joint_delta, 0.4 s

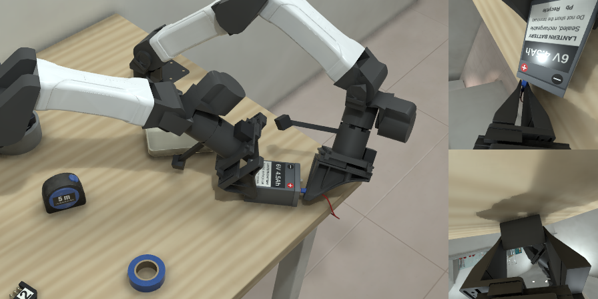R joints 59 55 58 17 105 16, 419 236 29, 61 50 -61, -61 79 5, 71. L joints -13 47 69 58 51 24, 517 279 33, 22 -60 -77, -49 61 -62, 8. Camera 874 -410 921, -44 54 -72, 73 68 6

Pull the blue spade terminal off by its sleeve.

R500500500499499503496 L506549407587508457495
